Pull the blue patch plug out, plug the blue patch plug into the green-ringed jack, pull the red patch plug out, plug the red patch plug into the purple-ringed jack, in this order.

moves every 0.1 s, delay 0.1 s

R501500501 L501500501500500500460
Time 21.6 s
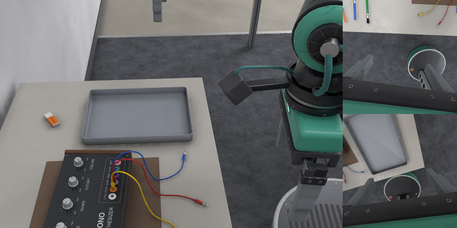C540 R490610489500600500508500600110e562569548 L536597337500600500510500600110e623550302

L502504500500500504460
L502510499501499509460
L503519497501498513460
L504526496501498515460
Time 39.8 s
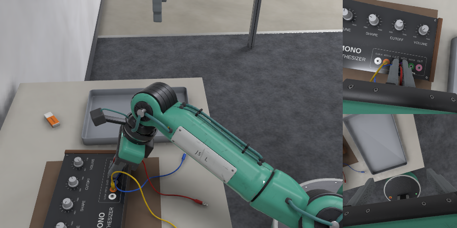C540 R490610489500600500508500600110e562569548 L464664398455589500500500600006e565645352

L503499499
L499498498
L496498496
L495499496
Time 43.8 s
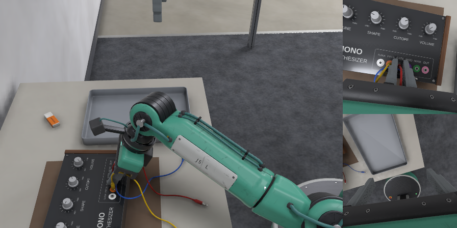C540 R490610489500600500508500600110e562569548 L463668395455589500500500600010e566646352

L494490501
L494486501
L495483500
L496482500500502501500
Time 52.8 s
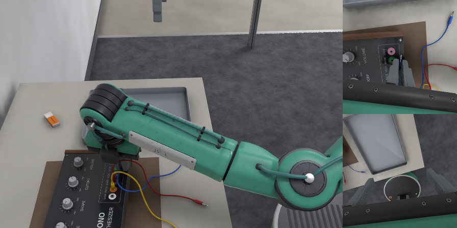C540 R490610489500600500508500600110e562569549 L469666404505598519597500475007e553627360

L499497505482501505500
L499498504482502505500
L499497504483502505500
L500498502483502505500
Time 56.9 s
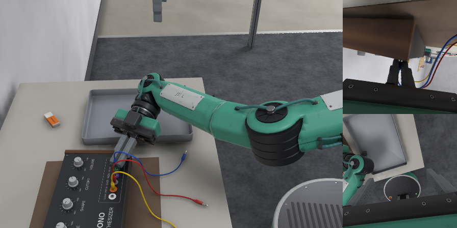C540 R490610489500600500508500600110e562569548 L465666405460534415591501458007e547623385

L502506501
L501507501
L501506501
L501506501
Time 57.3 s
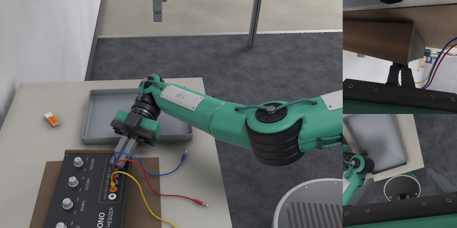C540 R491610489500600500508500600110e562569548 L465667405460534415591501458007e547624385

hold
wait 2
L501503500
L501501500501501499505
hold
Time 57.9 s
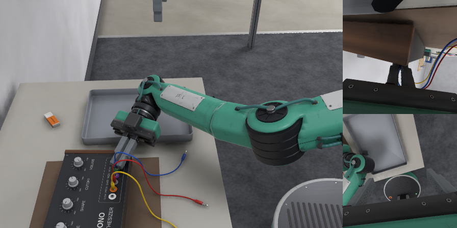C540 R491610489500600500508500600110e562569548 L465667405460533415591500458007e547624386

hold
L502499500
hold
L501497499
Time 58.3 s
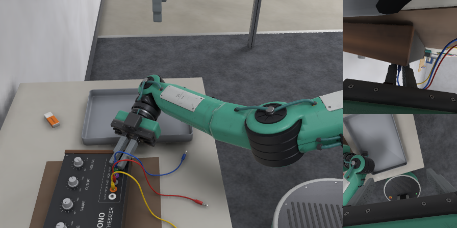C540 R490610489500600500508500600110e562569548 L465667405460534415590500457012e547624385

L500496498
L500495497
L500497498
hold
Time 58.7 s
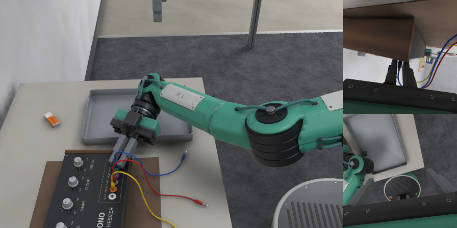C540 R490610489500600500508500600110e562569548 L464666404460534415590500457012e547623384

L501500499
hold
hold
L501500500500500500488
hold
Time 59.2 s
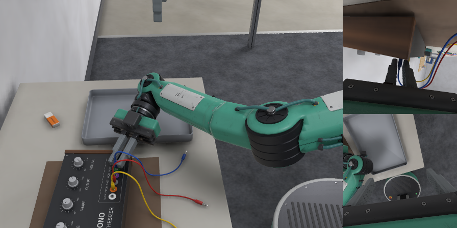C540 R490610489500600500508500600110e562569548 L464665404460534415590500457012e547623384

hold
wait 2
L501502500
L501505500
L501507500
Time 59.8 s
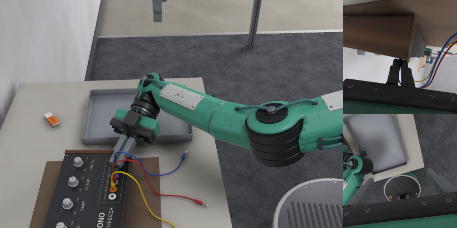C540 R490610489500600500508500600110e562569548 L464665404460534415590500457006e547623384

L501510500
L501511500
L501512500
hold
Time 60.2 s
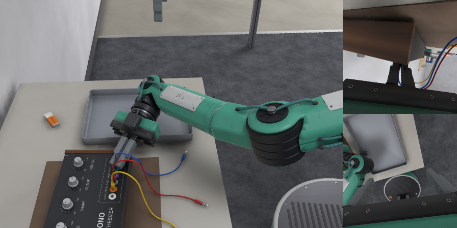C540 R491610489500600500508500600110e562569548 L464667404460533415591500458006e547624385

hold
L501505499
R500501499 L501502499502500499510
L501502500501500499505
hold
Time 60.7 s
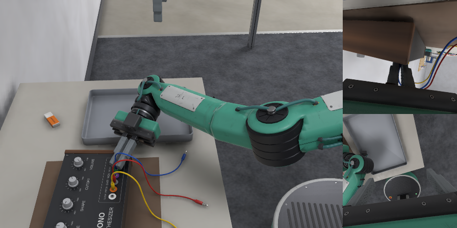C540 R490610489500600500508500600110e562569548 L464667404460534415591500457015e547624385

L502499500
hold
L503498503
L504496506501499500500
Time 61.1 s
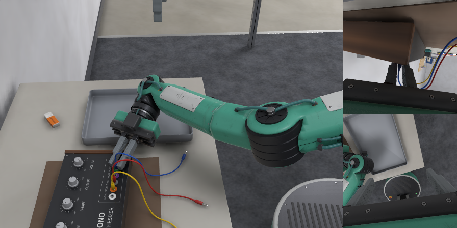C540 R490610489500600500508500600110e562569548 L464667404460534415591500457011e547624385

L505493509504497502500
L505492510507494505500
L504493509510491507500
L501493507512489508500
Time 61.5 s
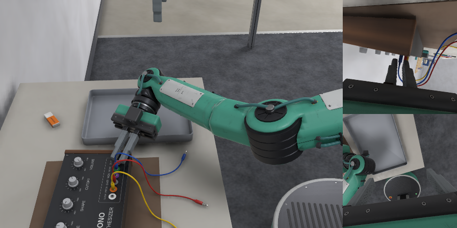C540 R490610489500600500508500600110e562569548 L466664408463538415592505462011e547623386

L499493505513488508500
L498494504513489508500
L498495503513489508500
L497495502513488508500
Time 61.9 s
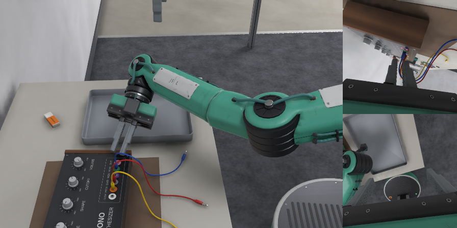C540 R490610489500600500508500600110e562569548 L465661410471549418596521480011e546622390

L497496502514488508500
L497496502514488509500
L497496501513489509500
L497496500513489509500
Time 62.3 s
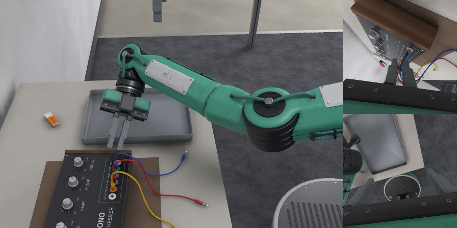C540 R490610489500600500508500600110e562569548 L463659411479562424594535502011e546621392

L497497499513489508500
L497497499513488508500
L497497498513488508500
L497497497514488509500e498495494
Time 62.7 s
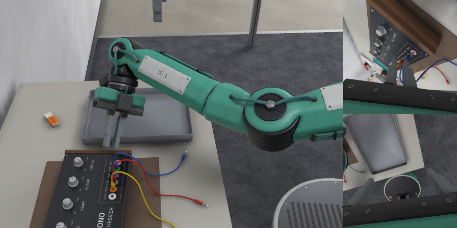C540 R490610489500600500508500600110e562569548 L461658411482573434586544525011e546620391

L497497496514489509500
L497496495513489508500
L497498494513488508500
L497498494513488508500
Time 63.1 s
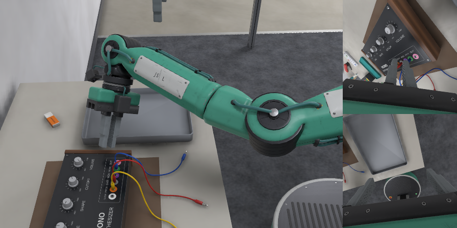C540 R490610489500600500508500600110e562569548 L460656410483583446574547548011e546620386

L498498494513489508500
L499498494513489508500
L500499493513488509500
L500499493514488509500
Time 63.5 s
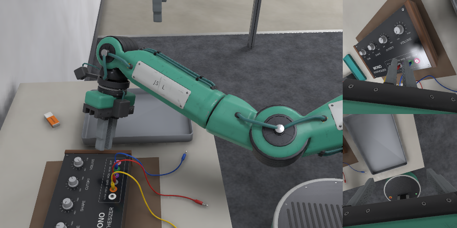C540 R490610489500600500508500600110e562569548 L458655407481590460559543568011e547622380

L501500492514488508500
L500499492513489508500
L501501491513489508500
L501501490513488509500
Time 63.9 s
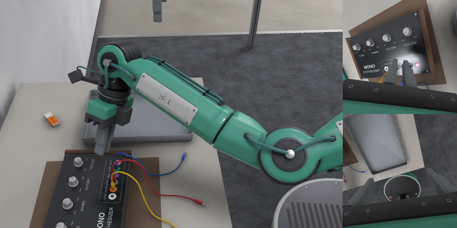C540 R490610489500600500508500600110e562569548 L458655404475593474540534585011e550627372

L502501489513488508500
L502501489513489508500
L502501490513489508500
L502502490513489508500
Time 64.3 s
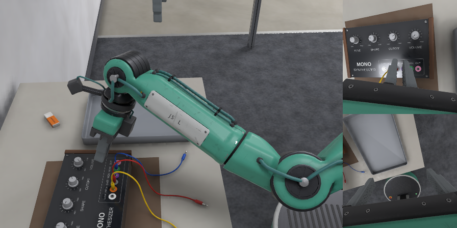C540 R490610489500600500508500600110e562569548 L458655400466593487521520596011e555634364

L502503492512490508500
L503504494510491507500
L503503496508493505500
L503503497505495503500
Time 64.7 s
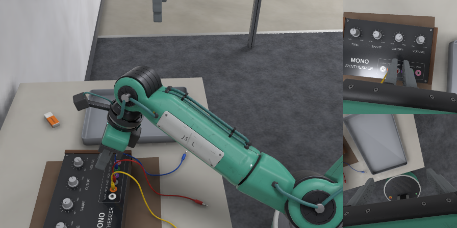C540 R490610489500600500508500600110e562569548 L458656396457590497505505600011e560641359

hold
L501501500501500501500
hold
L501500500500500500500
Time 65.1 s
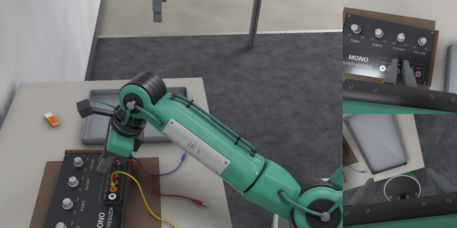C540 R490610489500600500508500600110e562569548 L459657395454589500500500600011e562643357

L502501501
L505505502
L508510503e503503497
L507512501
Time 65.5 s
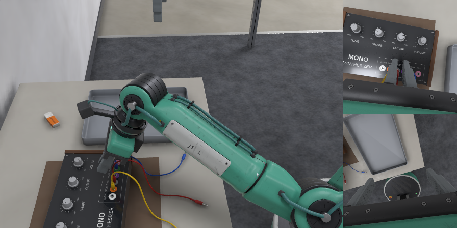C540 R490610489500600500508500600110e562569548 L459657395455589500500500600011e563644357

L505513500
L504512500
L504512500
L504510500
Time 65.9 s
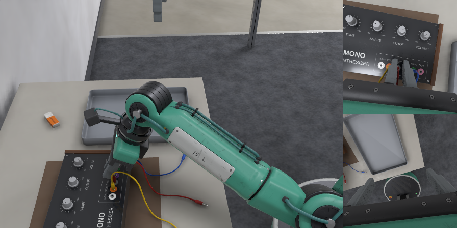C540 R490610489500600500508500600110e562569548 L461663396455589500500500600011e565646356

L505510500
L505508500
L505506500
L503503500
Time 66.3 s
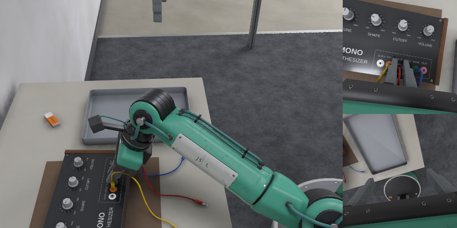C540 R490610489500600500508500600110e562569548 L463667395455589500500500600011e567649355

hold
hold
hold
L501500500500500500489
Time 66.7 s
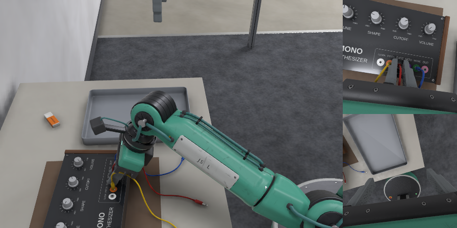C540 R490610489500600500508500600110e562569548 L463668395455589500500500600011e567649355

hold
hold
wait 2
L501498501
L501495500
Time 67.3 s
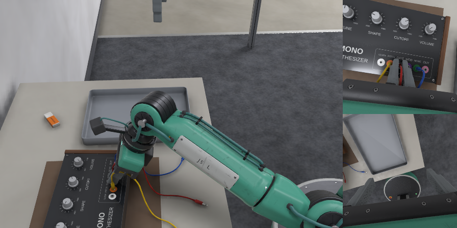C540 R490610489500600500508500600110e562569548 L463668395455589500500500600006e567649355

L501491500
L501488500
L502487501
L502490503
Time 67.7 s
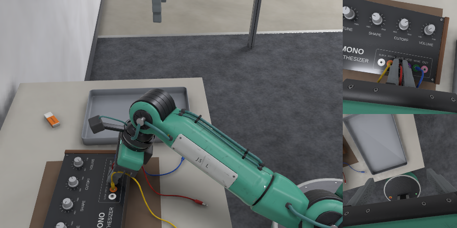C540 R490610489500600500508500600110e562569548 L463665395455589500500500600006e567648355

L501496507
L500499510
L501501510
L502501508
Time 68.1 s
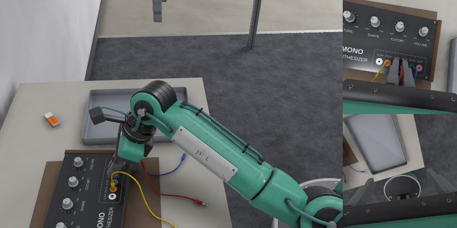C540 R490610489500600500508500600110e562569548 L463662398455589500500500600006e565647356

L502502506
L501503504
hold
hold
